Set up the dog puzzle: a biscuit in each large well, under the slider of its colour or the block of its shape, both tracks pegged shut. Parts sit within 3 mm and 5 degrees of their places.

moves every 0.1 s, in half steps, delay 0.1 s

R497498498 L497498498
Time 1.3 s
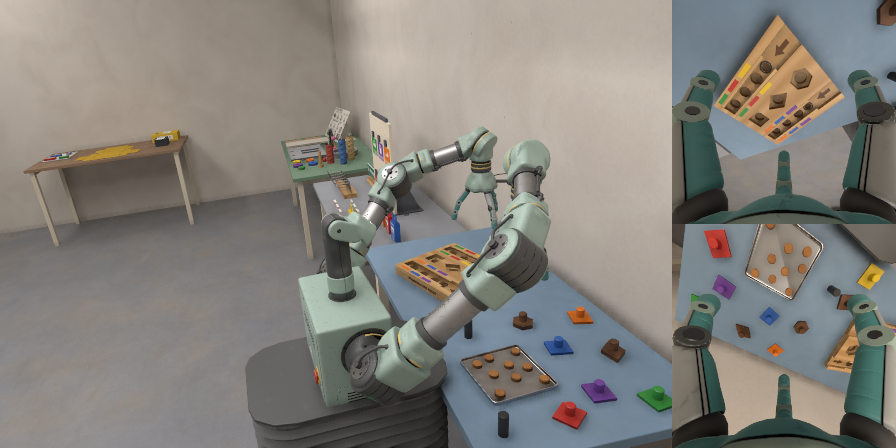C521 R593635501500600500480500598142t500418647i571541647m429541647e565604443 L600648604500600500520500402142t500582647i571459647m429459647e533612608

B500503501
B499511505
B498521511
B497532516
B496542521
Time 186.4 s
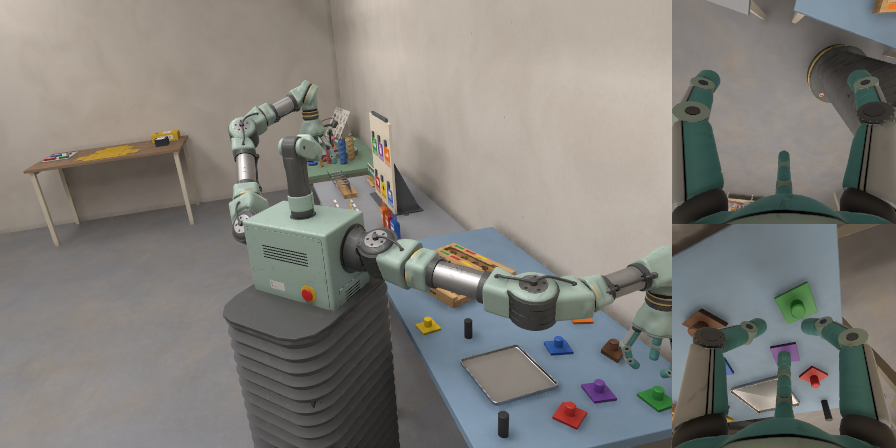C521 R651688458499600501433500426045t500469646i526516646m474515646e581634456 L472608687500600500581500441142t500582647i571459647m429459647e416571650

R504514488
hold
hold
hold
hold
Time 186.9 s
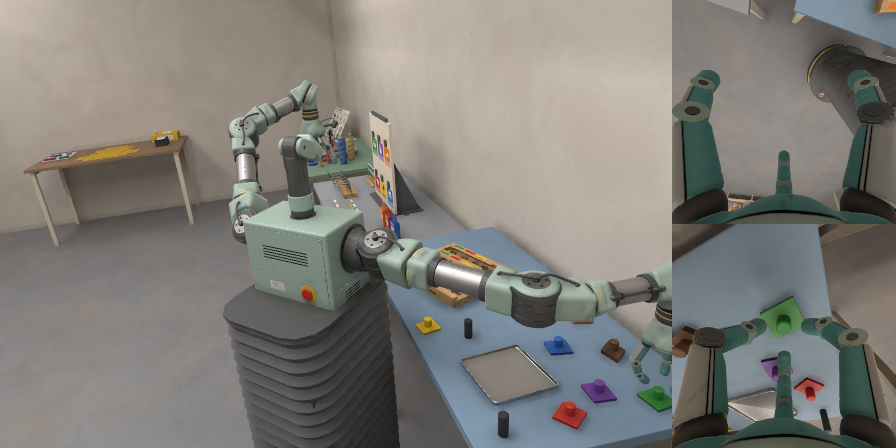C521 R652691456500600500432500427045t500469646i526516646m474515646e582634456 L472608687500600500581500441142t500582647i571459647m429459647e416571650

hold
R496496502
hold
R496496502
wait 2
R496518499t500503500i496497500m504498500
R494536501e499516502
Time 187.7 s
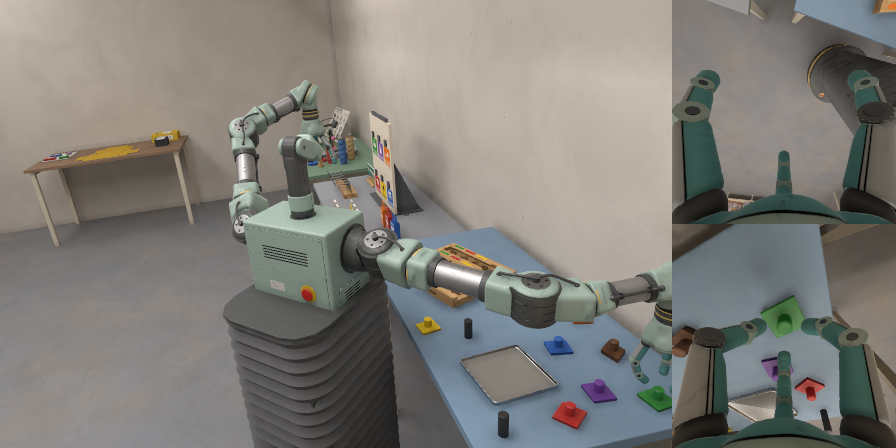C521 R652691456500600500432500427045t500469646i526516646m474515646e581634456 L472608687500600500581500441142t500582647i571459647m429459647e416571650

R496538499t500503500m504498500
R497526500t500503501i496498500m504497500
Rt500503501i496498500
Rt500504500i496498500m504497500
Rt500505500i496498500m504498500
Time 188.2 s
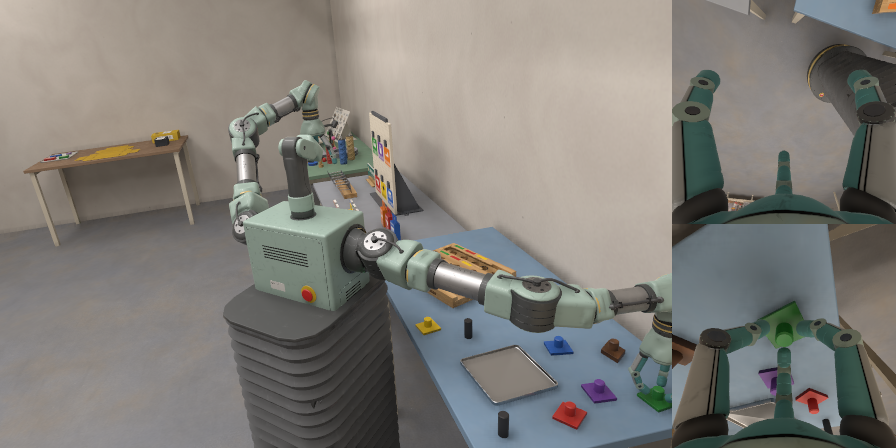C521 R652698456500600500432500427034t500474647i521512647m479512646e581636456 L473608687500600500581500441142t500582647i571459647m429459647e416571650

Rt500505500i496498500m504498500
Rt500505500i496498500m504498500
Rt500505500i496497500m504498500
Rt500505500i496497500m504498500
Rt500505500i499500500m500499500
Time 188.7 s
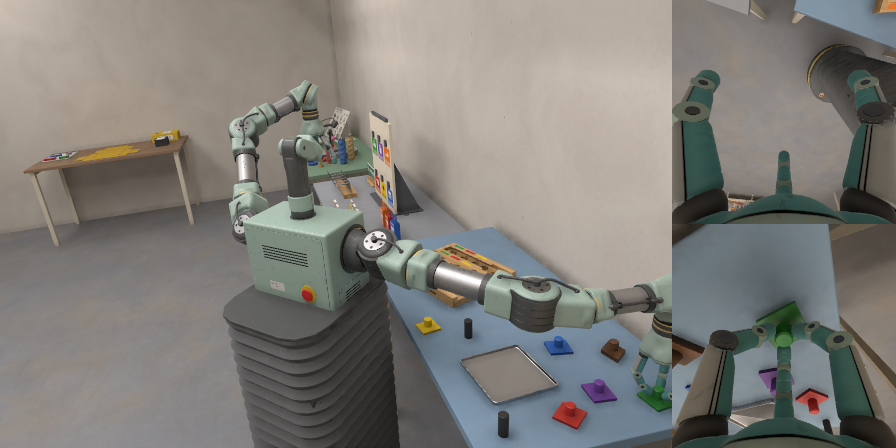C521 R652698456500600500432500427020t500482647i515509647m485509647e581636456 L472608687500600500581500441142t500582647i571459647m429459647e416571650

Rt500503499i496498498m504498498
Rt500507496i490494494m510494494
Rt500510494i484490491m516491491
Rt500511494
hold
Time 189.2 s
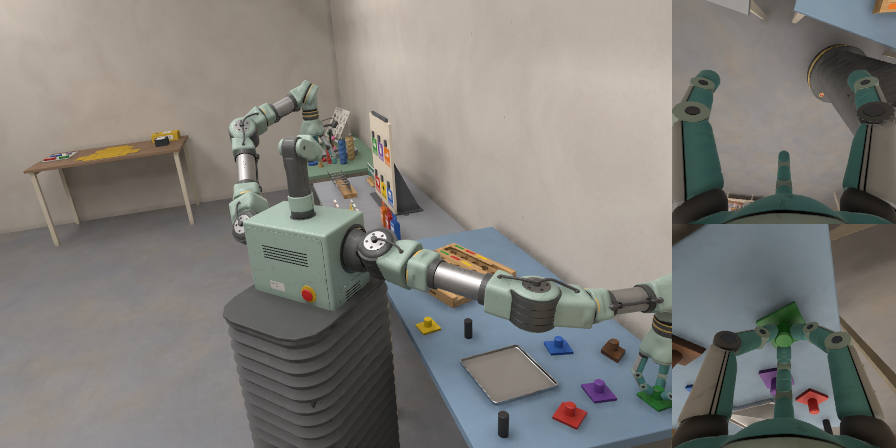C521 R652698456500600500432500427017t500484646i514508646m486508646e581636456 L472608687500600500581500441142t500582647i571459647m429459647e416571650

Ri485492492
Rt500510495
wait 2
R496480499
R496460502
R491436518
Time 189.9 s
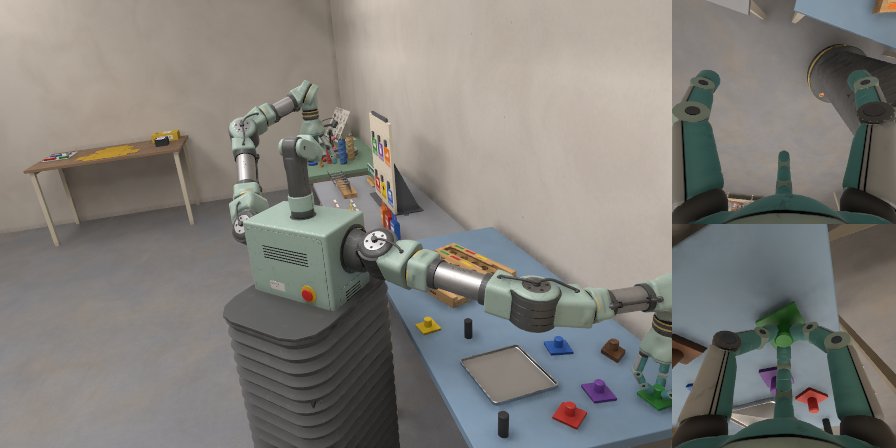C521 R652697456500600500432500427017t500484646i514508646m486508646e581636456 L473608687500600500581500441142t500582647i571459647m429459647e416571650

R485422542500498497500
R476430575500496497500
R469448600500496497500
R464470617501496498500e502504501
R462484623501494498500e507508508
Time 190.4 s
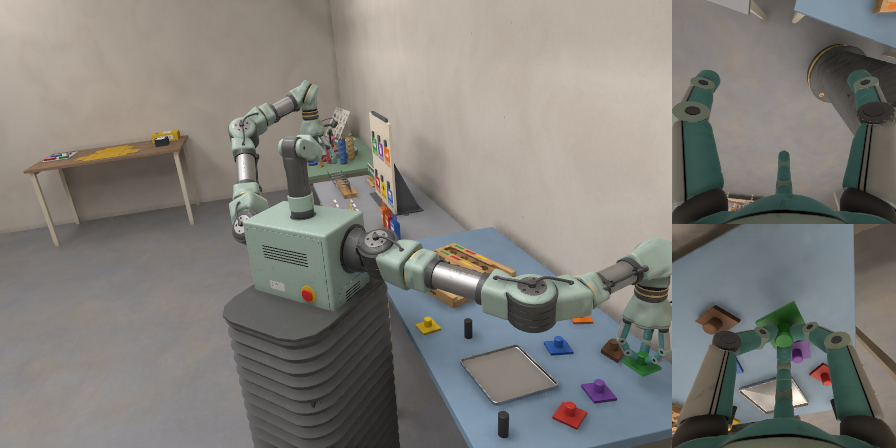C521 R647683473502600500434501425017t500484646i514508646m486508646e579634453 L472608687500600500581500441142t500582647i571459647m429459647e416571650

R463494624e512506514
R463496624501494498500e519496520
R462496625e522494527
R460496624503496500500
R462494625504496498500
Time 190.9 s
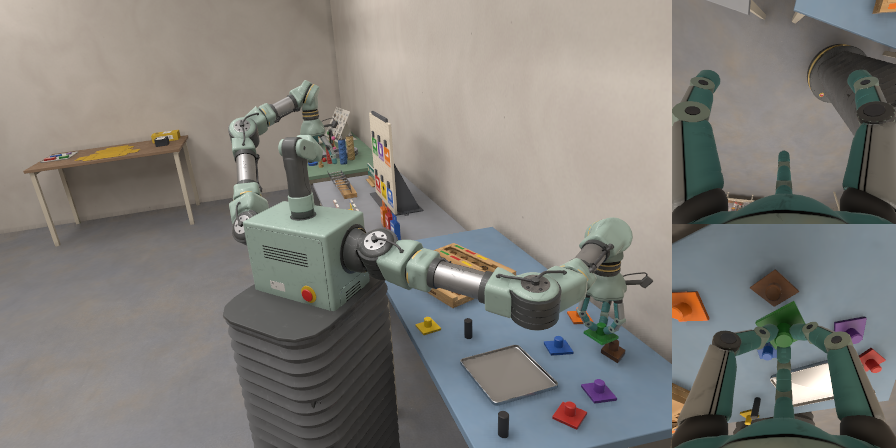C521 R640683499503600500436502423016t500484646i514508646m486508646e581635456 L472608687500600500581500441142t500582647i571459647m429459647e416571650

R462498623502494497500
R462496623m515493493
R463496624501494498500
R463496624
R463496624503496500500
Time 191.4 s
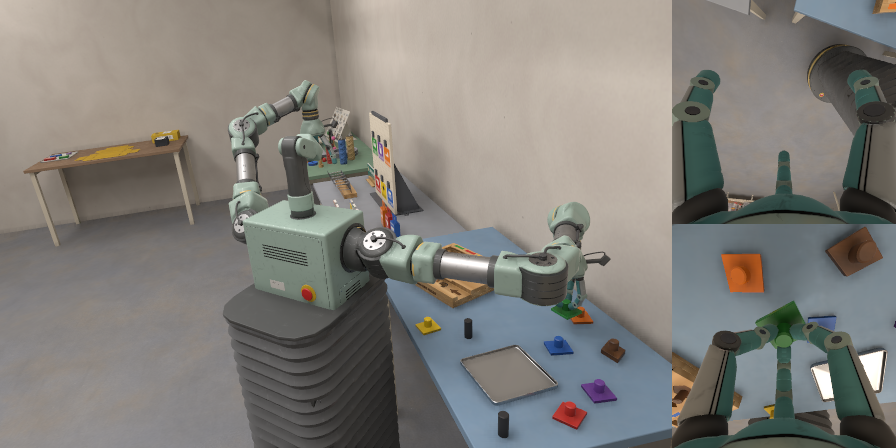C521 R631683530505600501440504420016t500484646i514508646m486508646e591626470 L472608687500600500581500441142t500582647i571459647m429459647e416571651

R462496623504496498500
R462496623502494497500
R460496624502494497500
R462496625
R463496624501496498500
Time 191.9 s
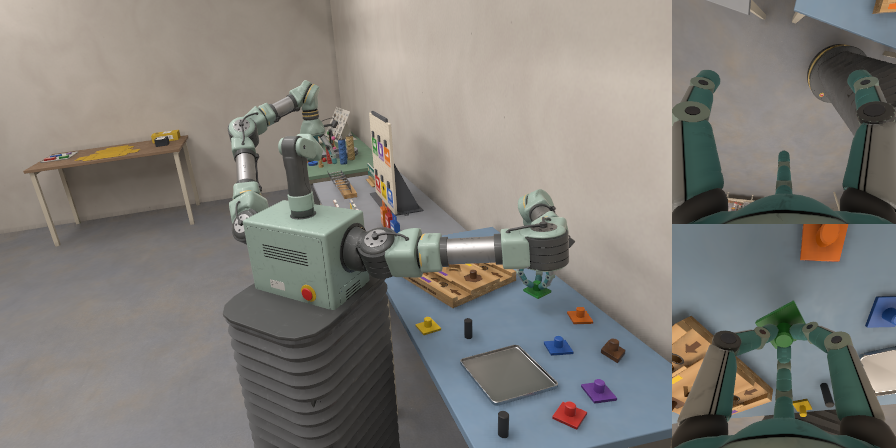C521 R623683559506600502443506418016t500484646i514508646m486508646e600619490 L472608687500600500581500441142t500582647i571459647m429459647e416571650

R463496624501496498500e521474616
R463496624502494497500
R463496624502494497500
R463500624
R464504620502496497500
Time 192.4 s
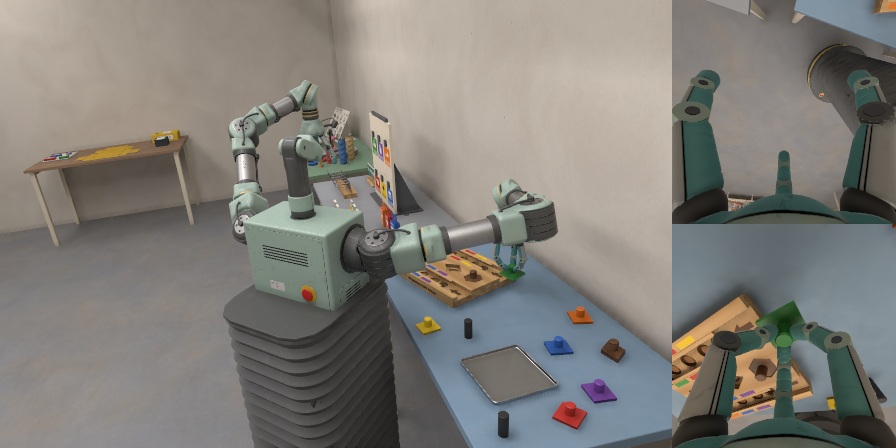C521 R616683585508600503446507416016t500484646i514508646m486508646e603615511 L472608687500600500581500441142t500582647i571459647m429459647e416571650

R469514600502496497500
R476520575502494497500
R485516542
R492508517
hold
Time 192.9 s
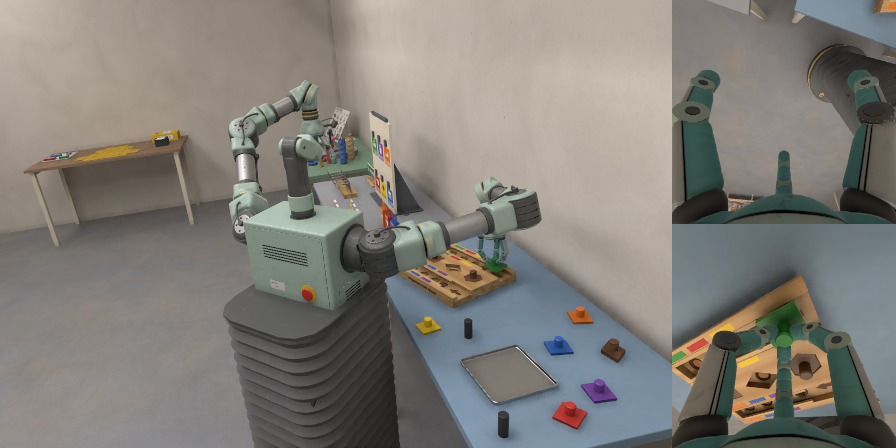C521 R611686604509599504449508415016t500484646i514508646m486508646e601616531 L472608688500600500581500441142t500582647i571459647m429459647e416571650

R500498497
hold
hold
R497502498502502501500
R498506496
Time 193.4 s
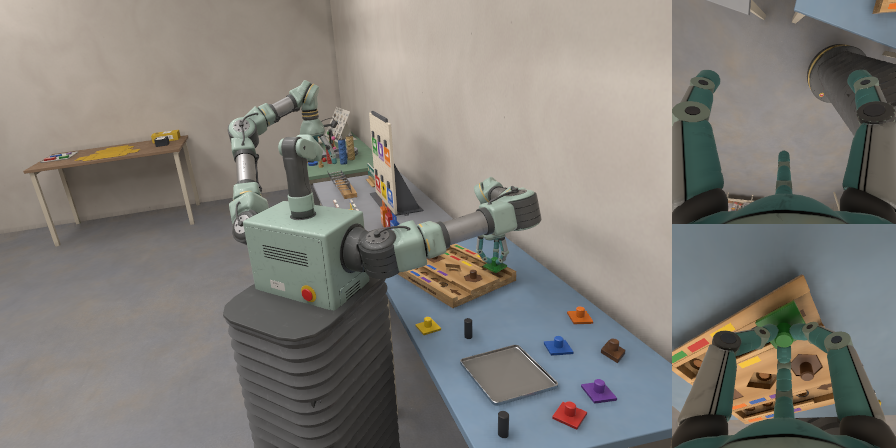C521 R611687604509599505449509415016t500484646i514508646m486508646e601616531 L472608687500600500581500441142t500582647i571459647m429459647e416571650

R497510495500502500500
R494508495
R492508497499500502500
R496508499498500506500
R502508501494500511500i485493492m515493492
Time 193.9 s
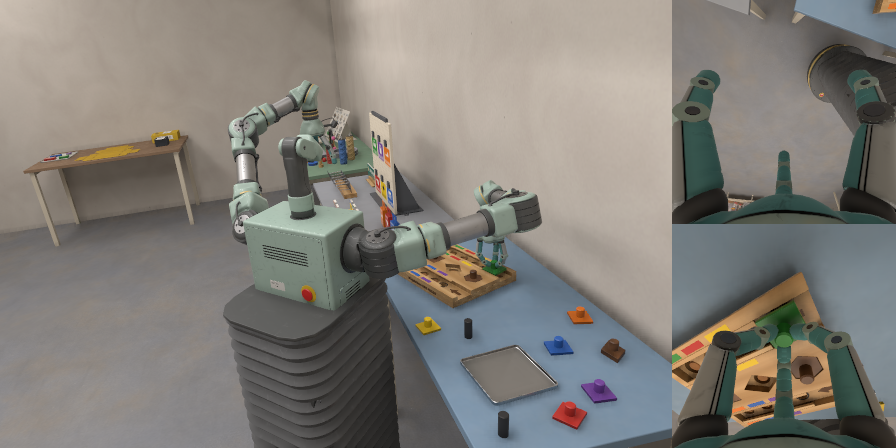C521 R610689603508600504448508415016t500484646i514508646m486508646e602618531 L472608687500600500581500441142t500582647i571459647m429459647e416571650

R504510501493500512500
R504510501494500511500
R503510500497500508500
R500506500
hold
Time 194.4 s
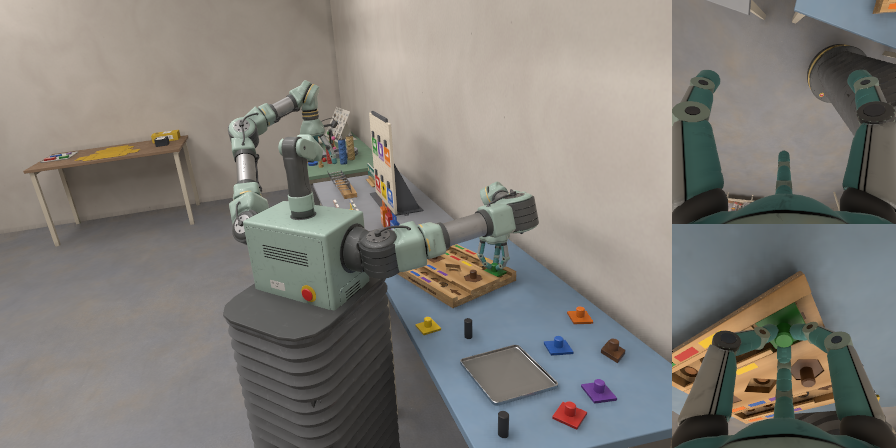C521 R611692604500600500447500415016t500484646i514508646m486508646e601619534 L472608687500600500581500441142t500582647i571459647m429459647e416571650

R496498502
R495498506
R493498509
R491498511
hold
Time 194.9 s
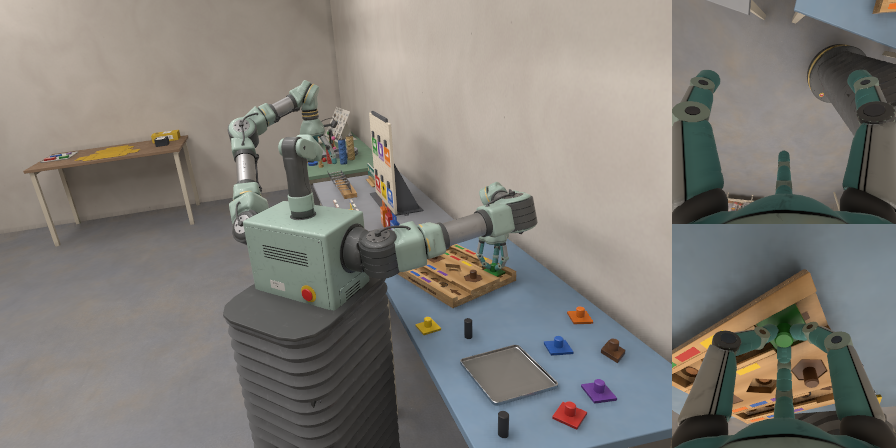C521 R610692605500600500447500415016t500484646i514508646m487508646e601620536 L472608687500600500581500441142t500582647i571459647m429459647e416571650

hold
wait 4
R500498497
hold
hold
R493498509
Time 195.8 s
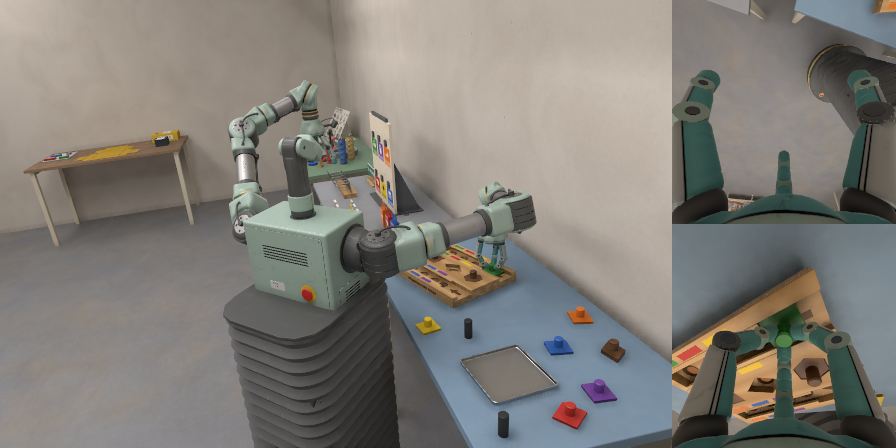C521 R610692606500600500447500415016t500484646i514508646m486508646e601620536 L472608687500600500581500441142t500582647i571459647m429459647e416571650

R486498524
R474498546
R466498560
R461498569500500500500
R461498571
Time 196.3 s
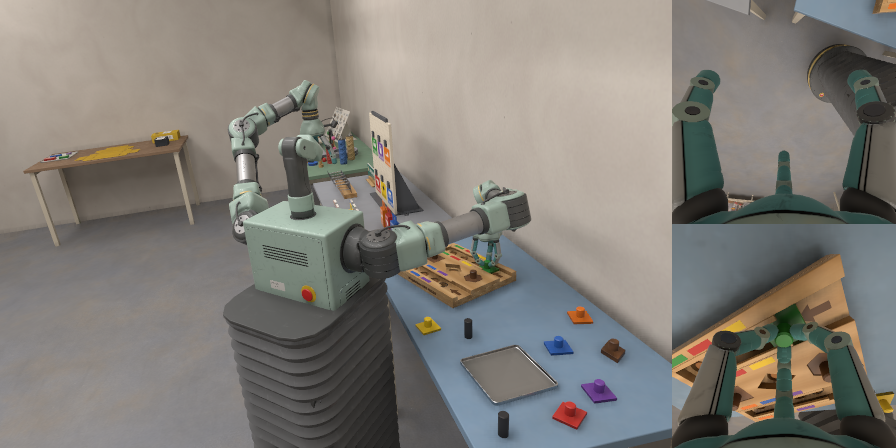C521 R606692613500600500447500415016t500484646i514508646m487508646e599620543 L472608687500600500581500441142t500582647i571459647m429459647e416571650

R461498571
R460498570
R461498569
R461498569
R461496571
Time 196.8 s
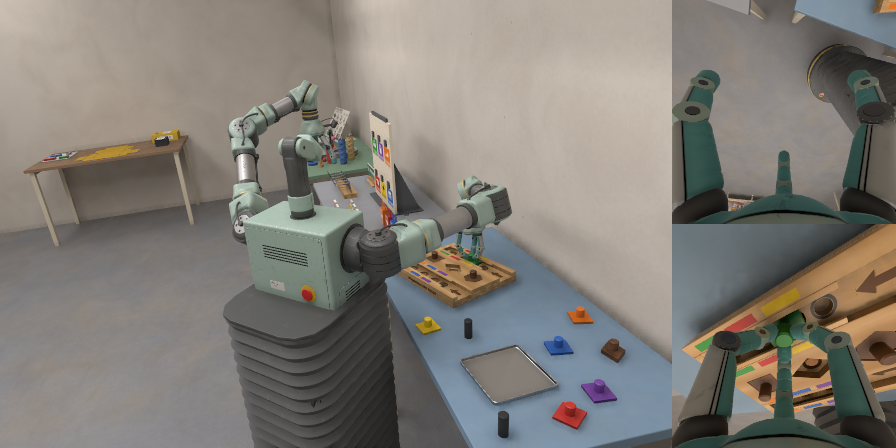C521 R597692631500600500447500415016t500484646i514508646m487508646e590621563 L472608687500600500581500441142t500582647i571459647m429459647e416571650

R461496571
R461496569
R464498566
R473498547
R485498526
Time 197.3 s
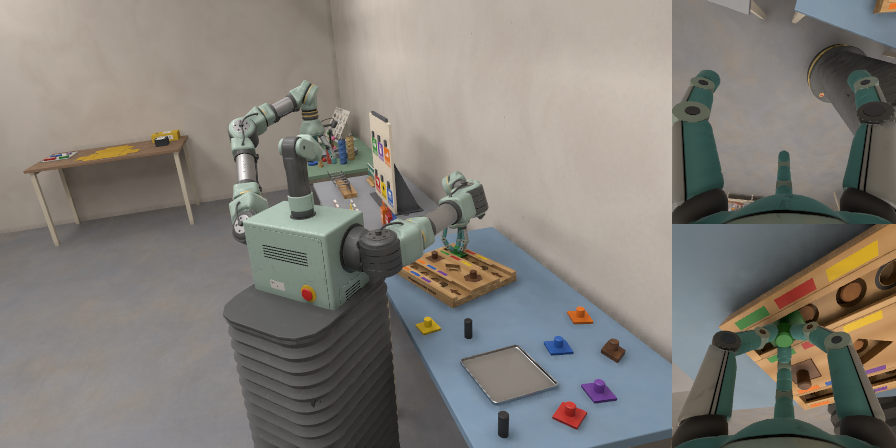C521 R589692646500600500447500415016t500484646i514508646m487508646e581623576 L472608688500600500581500441142t500582647i571459647m429459647e416571650

R494496508
hold
hold
hold
hold
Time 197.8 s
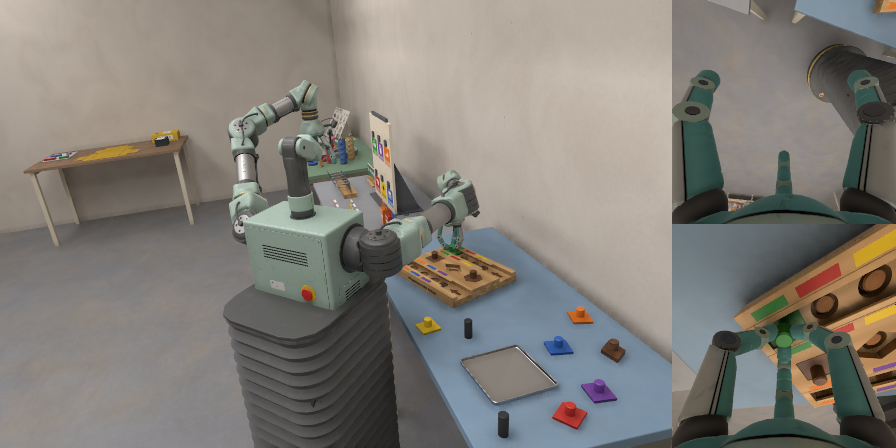C521 R587692650500600500447500415016t500484646i514508646m487508646e577623580 L472608688500600500581500441142t500582647i571459647m429459647e416571650

hold
hold
R501498493
hold
hold
R500496497
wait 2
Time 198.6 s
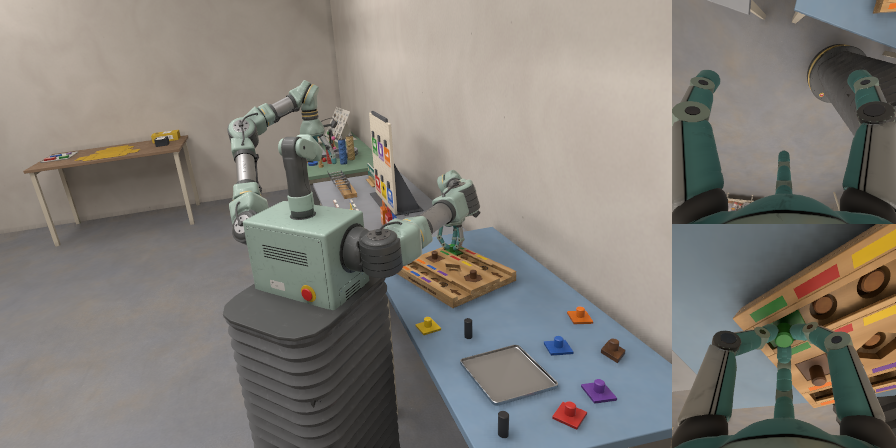C521 R587692650500600500447500415016t500484646i514508646m487508646e577623580 L472608688500600500581500441142t500582647i571459647m429459647e416571650

Rt500507497i488495494m512495494
Rt500502499i496498498m504498498
Rt500499500i501500500m499500500
Rt500498500i502501500m498501500
Rt500497500i502501500m498501500
Rt500496500i503502500m497502500
R499498494t500494500i506503500m493504500
Rt500495500m494503500
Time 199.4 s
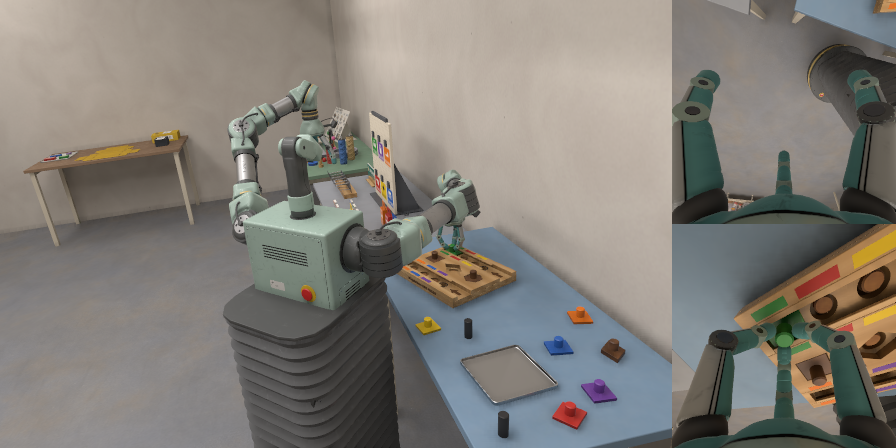C521 R587692650500600500447500415025t500479646i518510647m483510647e577623580 L472608688500600500581500441142t500582647i571459647m429459647e416571650

Rt500496500
hold
hold
hold
R498476496t500495500i504503500m496502500
R499456492500502500500
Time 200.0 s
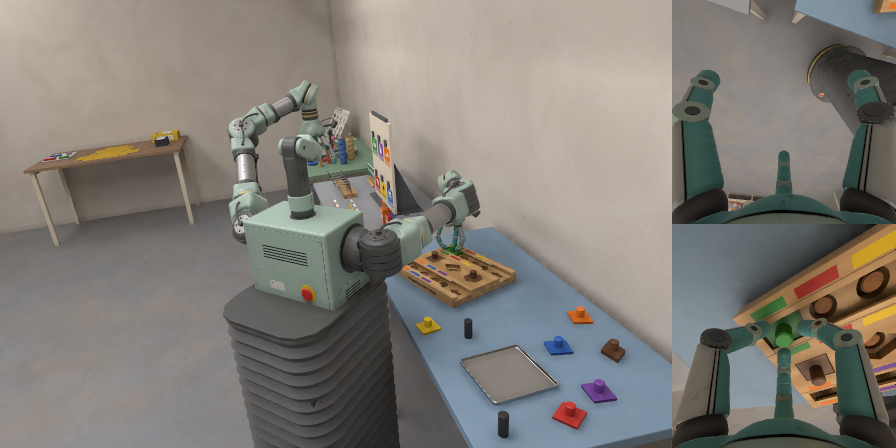C521 R587691649500600500447500415037t500473646i523513647m477513647e578623579 L472608688500600500581500441142t500582647i571459647m429459647e416571650

R502444466500508500500
R505450430500514500500
R508462397500518500500i501500500
R510478378500518500500
R509490369499518502500
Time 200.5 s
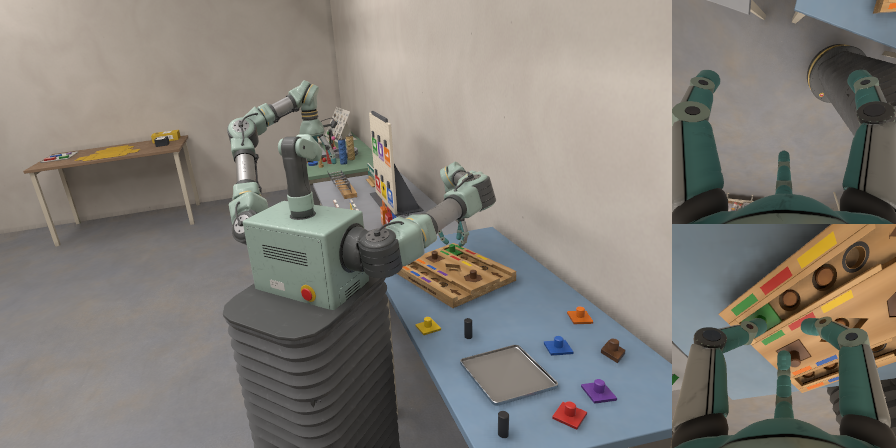C521 R588682634501600500439501421045t500469646i526515647m474515647e589614563 L472608688500600500581500441142t500582647i571459647m429459647e416571650

R507496368499518502500
R506498370499518502500
R508498371500518500500
R509498369499520502500
R509498369499520502500
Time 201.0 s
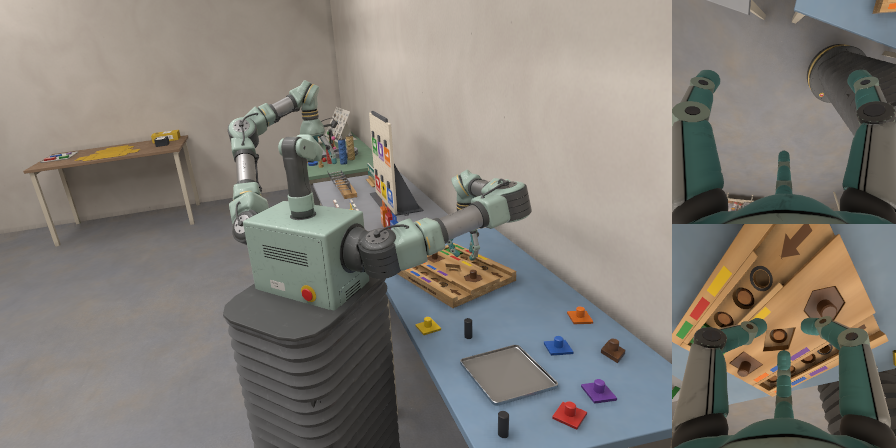C521 R591682605501600501428501431045t500469646i526515647m474515647e600614535 L472608687500600500581500441142t500582647i571459647m429459647e416571650

R509498369499520502500
R508498371500518500500
R508498371500518500500
R506496373500518500500
R508498371497520500500
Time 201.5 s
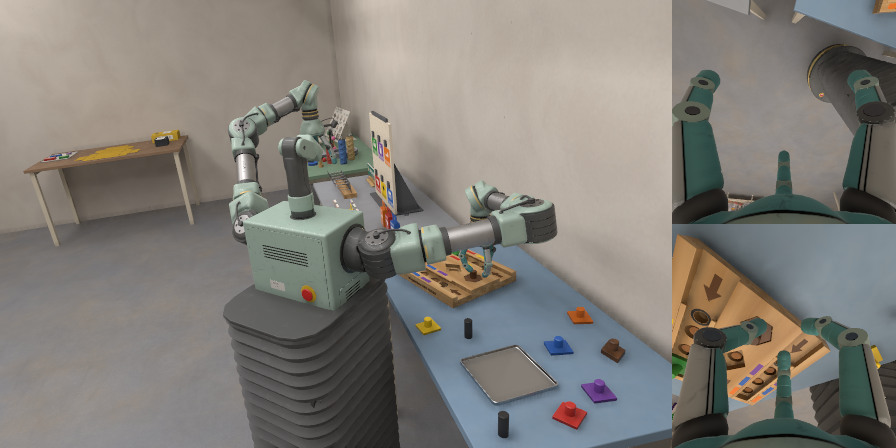C521 R593682578500600501419501441045t500469646i526515647m474515647e603616511 L472608687500600500581500441142t500582647i571459647m429459647e416571650

R508496371497518500500
R508498371497518500500
R506498373500518500500
R506498373500520500500
R506498373499520502500
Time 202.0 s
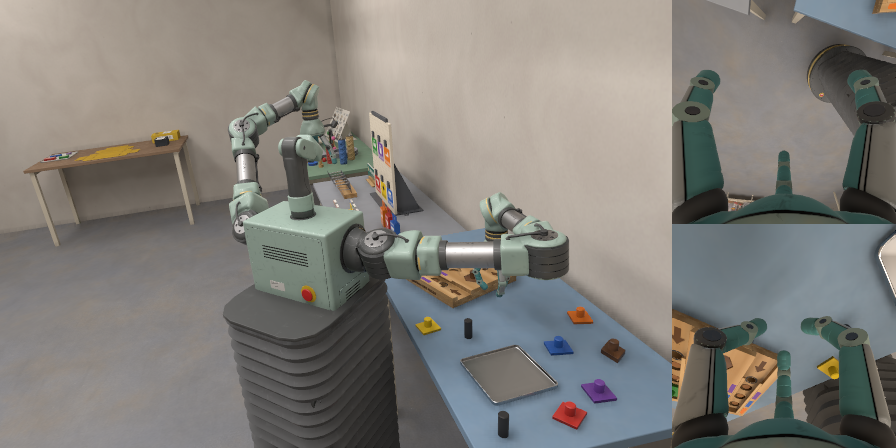C521 R595682546500600501411500455045t500469646i526515647m474515647e594625475 L472608687500600500581500441142t500582647i571459647m429459647e416571650

R506496373497518500500
R506498373497518500500
R506498373498518499500e419558406
R506498373500520500500e414552415
R506498373500520500500
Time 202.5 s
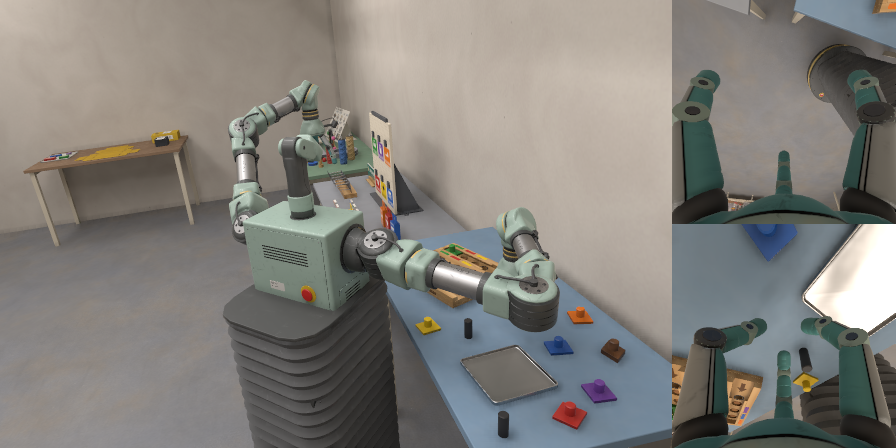C521 R597682517500600501405500469045t500469646i527515647m474515647e576638451 L472608687500600500581500441142t500582647i571459647m429459647e416571650

R508498371497520500500
R508496371497518500500
R506496373498518499500
R506496373498518499500e416502451
R506498373498520499500
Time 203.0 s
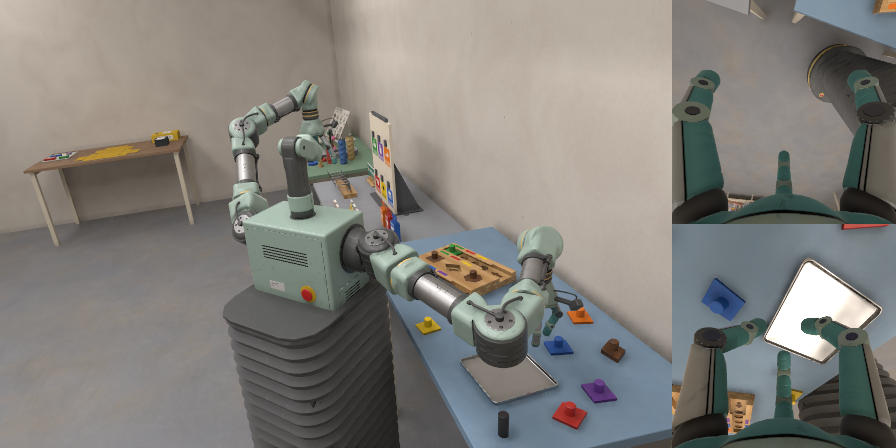C521 R599682487500600501401500484045t500469646i527515647m474515647e555640435 L472608687500600500581500441142t500582647i571459647m429459647e417571650

R506498373498520499500
R508502371498518499500
R508512374498518499500
R505524381500518500500e451506484
R503540408500520500500
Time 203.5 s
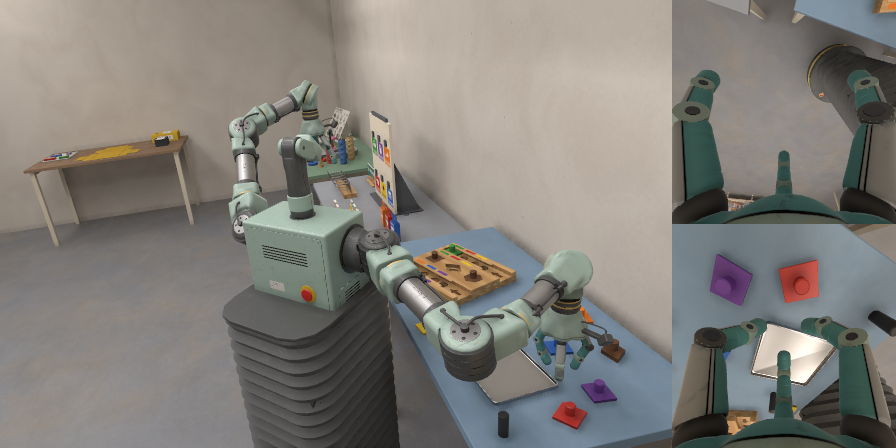C521 R602684458500600501400500499045t500469646i527515647m474515647e539639429 L472608687500600500581500441142t500582647i571459647m429459647e417571650

R501548440498518499500
R501536470498512499500
R499516489
hold
hold
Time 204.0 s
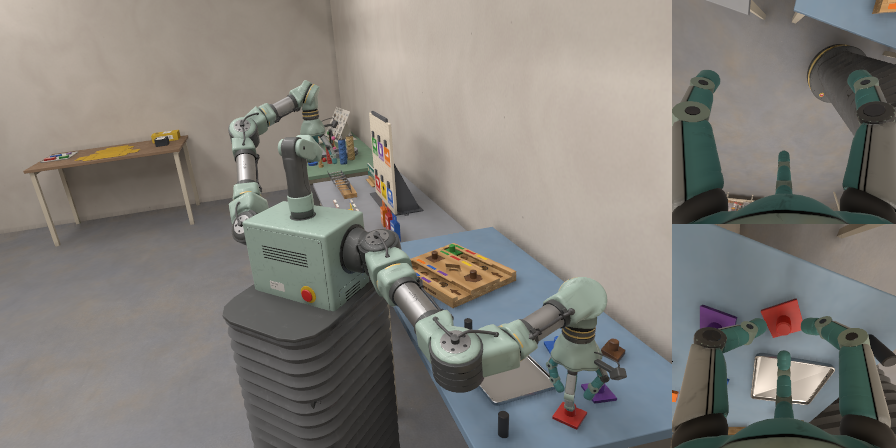C521 R602691450500600500400500507045t500469646i527515647m474515647e536643428 L473608687500600500581500441142t500582647i571459647m429459647e417571650

hold
R497498500
hold
R496498502
R495498503
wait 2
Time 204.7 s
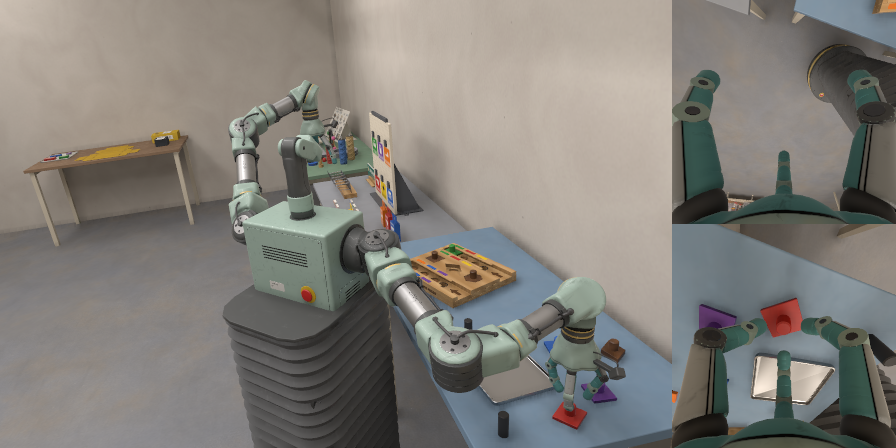C521 R602691451500600500400500507045t500469646i527515647m474515647e536643428 L472608687500600500581500441142t500582647i571459647m429459647e417571650

hold
R499518502t500504500i495498500m504498500
R499536502
R500538500t500504500i496497500m504498500
R498526499t500504501i496497500m504497500e502502501
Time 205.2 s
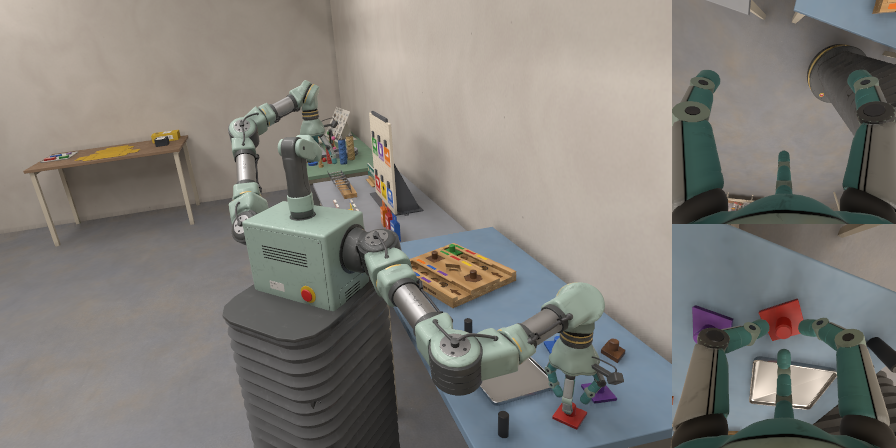C521 R602696451500600500400500507038t500473646i523514647m477513647e536645429 L472608687500600500581500441142t500582647i571459647m429459647e417571650

R498512499t500504501i496497500m504497500
Rt500504500i495498500m504497500
Rt500506500i495497500m505498500
Rt500506500i495497500m505498500
Rt500505500i495497500m505498500
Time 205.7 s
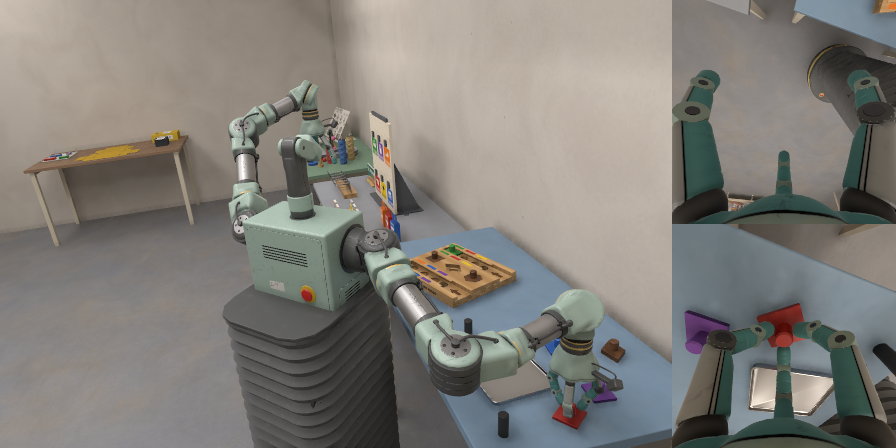C521 R602698451500600500400500507022t500481647i516509647m483510647e535645429 L472608687500600500581500441142t500582647i571459647m429459647e417571650

Rt500506500i495497500m505497500
Rt500503499i497498499m503498499
Rt500507496i491495495m508495495
Rt500511494i486492491m514492491
Rt500512494i485491491m515491491
hold
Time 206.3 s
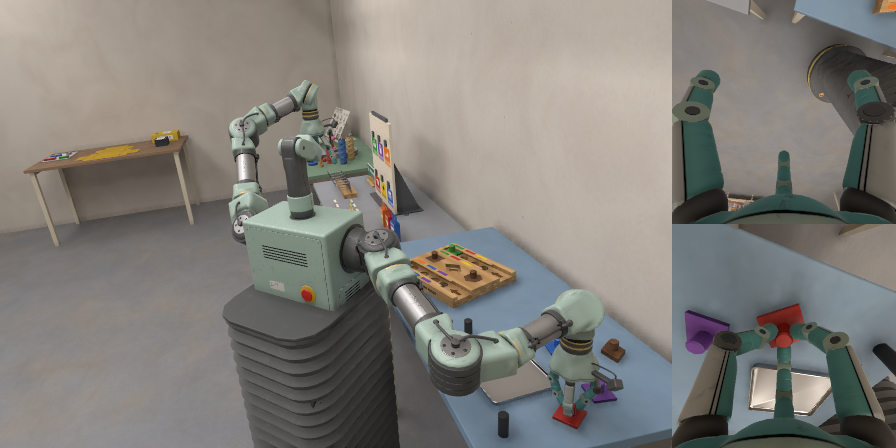C521 R602698451500600500400500507017t500483646i514508646m486508646e535645429 L472608687500600500581500441142t500582647i571459647m429459647e417571650

R497494500
R497480500
R498460503500498500500
R500436520498490499500
R499424543498480499500
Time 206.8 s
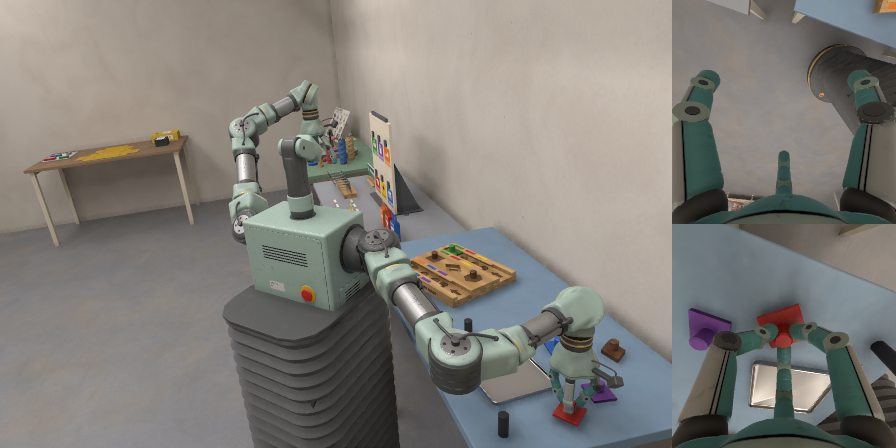C521 R602696451500600500400500507016t500484646i514508646m486508646e536643428 L472608687500600500581500441142t500582647i571459647m429459647e417571650

R502432575498474499500e539468508
R503452602498472499500e558482517
R506472622498472499500e570498525
R506486627498472499500
R505494629500472500500
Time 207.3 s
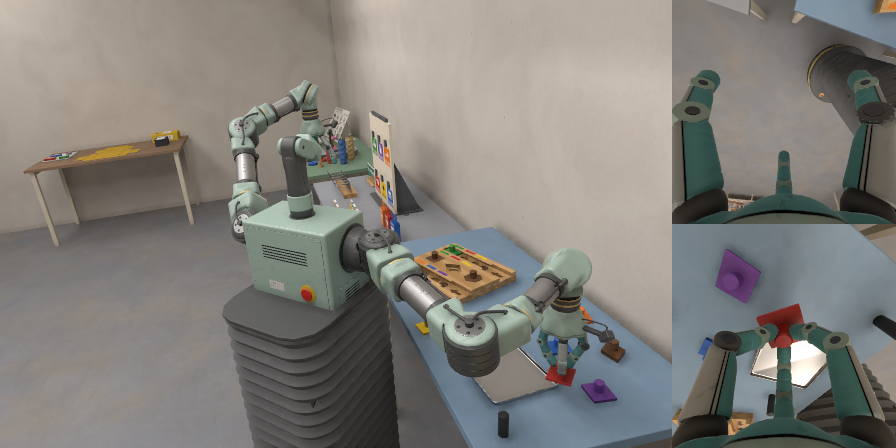C521 R603683472502600499401501486016t500484646i514508646m486508646e549637432 L472608687500600500581500441142t500582647i571459647m429459647e417571651

R504496628501470498500
R504496628501470498500e592502555
R504496628500472497500
R506496627500472497500
R505498629500472497500
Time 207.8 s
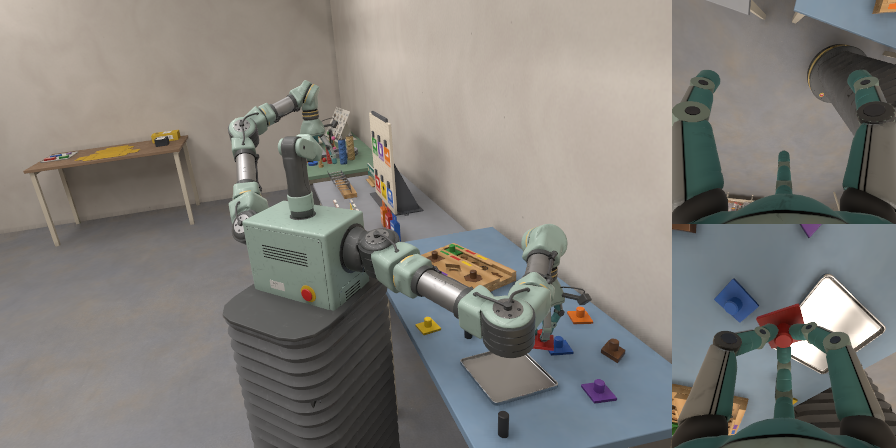C521 R605683501503600498407502464016t500484646i514508646m486508646e570636445 L472608687500600500581500441142t500582647i571459647m429459647e416571650

R505496629501472498500
R504496628501472498500
R505496626501472498500
R505498626501472496500
R505496629501472496500
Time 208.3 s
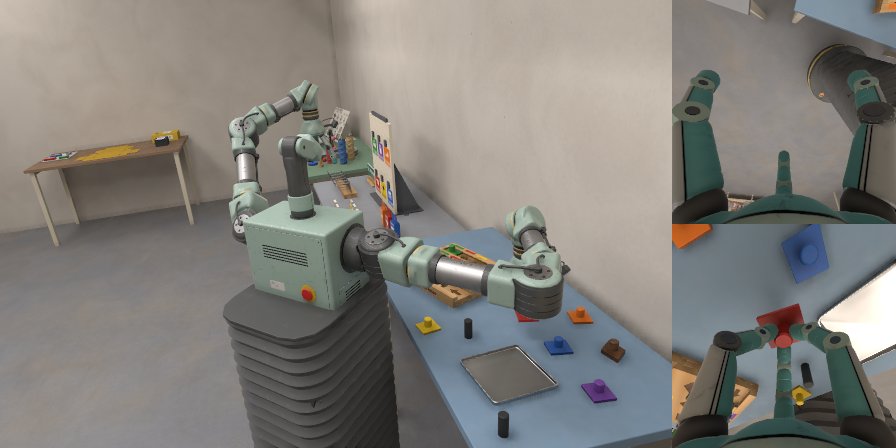C521 R607683531505600499417503444016t500484646i514508646m486508646e589628466 L472608687500600500581500441142t500582647i571459647m429459647e416571650

R505496629502470497500
R505496629501470498500e553468621
R505496626501472498500e544470622
R506496627502472497500e536474625
R505496626502472497500e528480626
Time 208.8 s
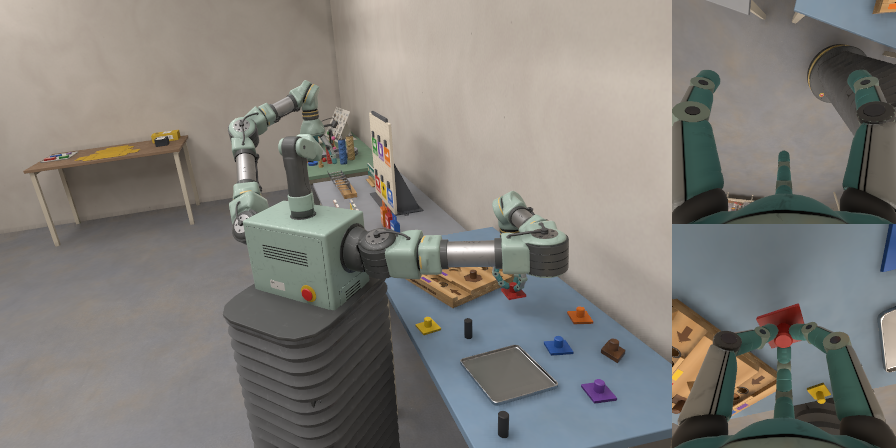C521 R609683560507600500432504427016t500484646i514508646m486508646e601621493 L472608687500600500581500441142t500582647i571459647m429459647e416571650

R504498628502470497500
R505498629502472497500
R505500629502472497500
R505504623502472497500
R503514602502472497500
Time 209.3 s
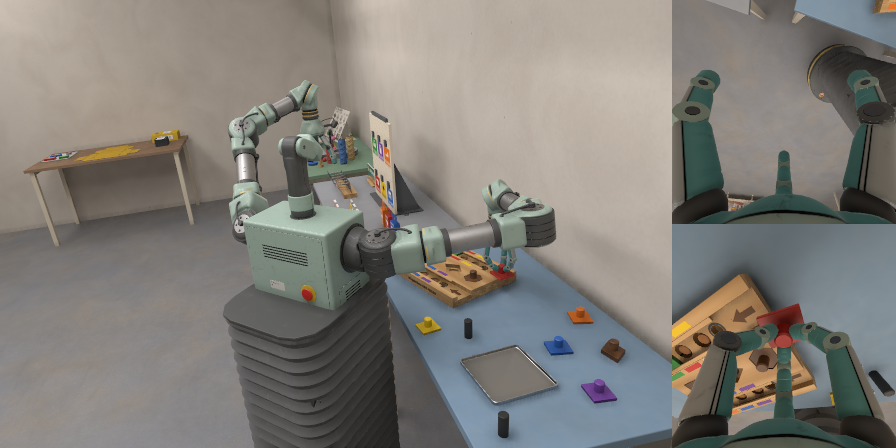C521 R610683587508600502448506415016t500484646i514508646m486508646e603619515 L472608687500600500581500441142t500582647i571459647m429459647e416571650

R503522577501472498500
R502516542501482498500
R499506517
R499498502501498498500
hold
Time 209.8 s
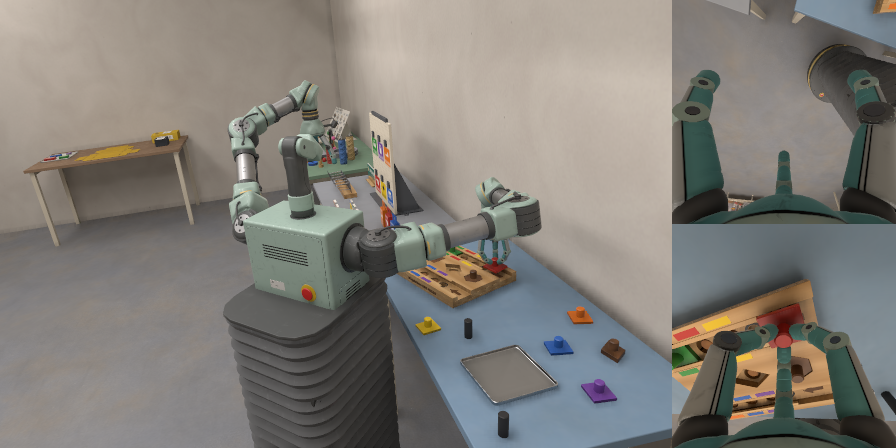C521 R611687604508600504464507407016t500484646i514508646m486508646e602620531 L472608688500600500581500441142t500582647i571459647m429459647e416571650

hold
hold
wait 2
R500496497
hold
R500496497
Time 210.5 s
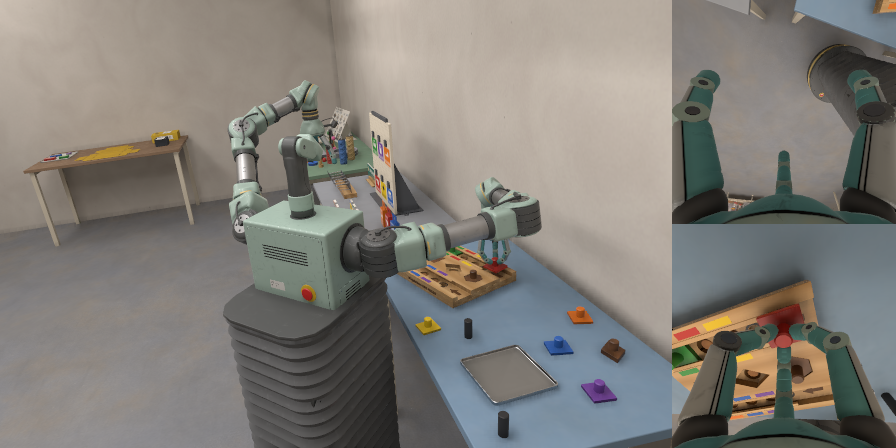C521 R611687604509600504464507407016t500484646i514508646m486508646e602620531 L472608687500600500581500441142t500582647i571459647m429459647e416571650

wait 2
R497500498
R497504498
R494508498500502500500
R492508497
R491508495
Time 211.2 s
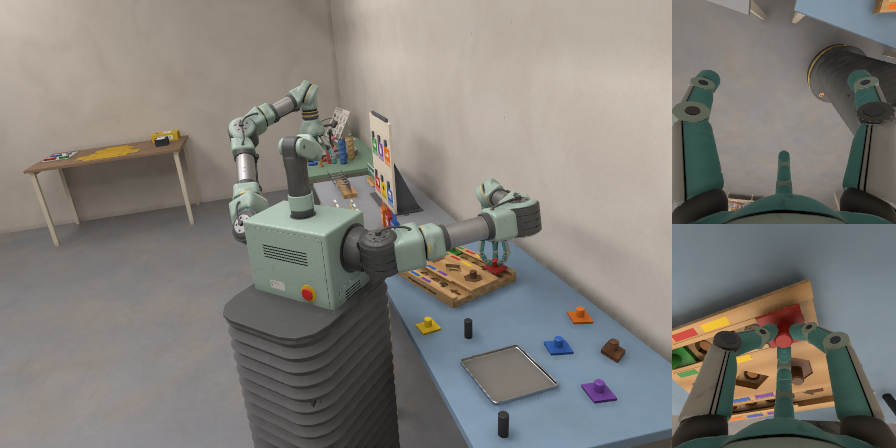C521 R611688603509600504463507407016t500484646i514508646m486508646e602621530 L472608687500600500581500441142t500582647i571459647m429459647e416571650

R495508496500500503500
R500510500497500508500
R504510501493500512500i485493491m513491492
R503510502493500512500
R502510501495500509500
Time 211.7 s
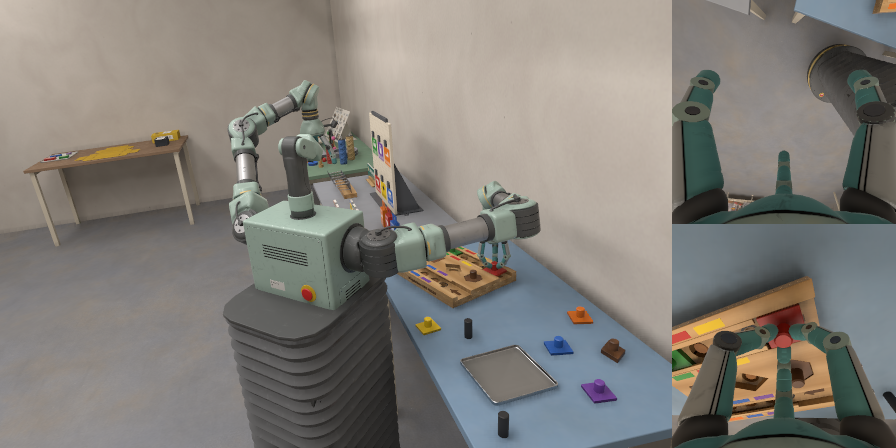C521 R611691603503600501463502407016t500483646i513508646m486508646e602623533 L472608687500600500581500441142t500582647i571459647m429459647e416571650

R500508500498500506500
hold
R498500499
R496498505
R494498508
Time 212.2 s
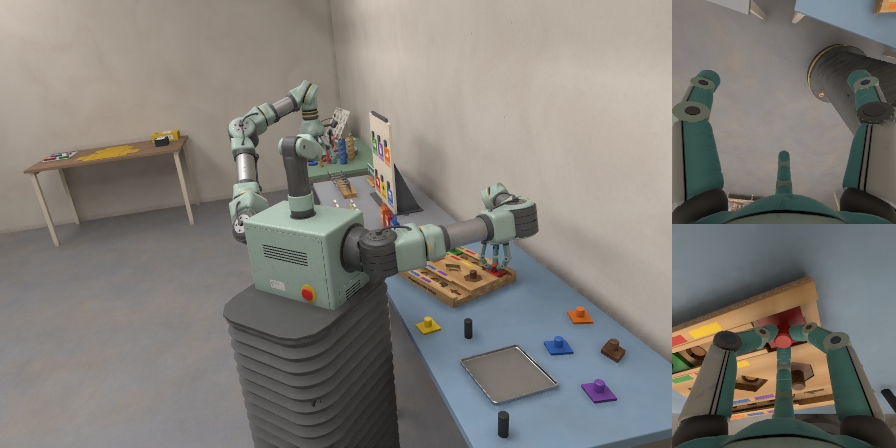C521 R611692604500600500463500407016t500484646i513508646m485508646e602623534 L472608687500600500581500441142t500582647i571459647m429459647e416571650

R491498511
R493498509
hold
hold
R498498499i486492492m514491492
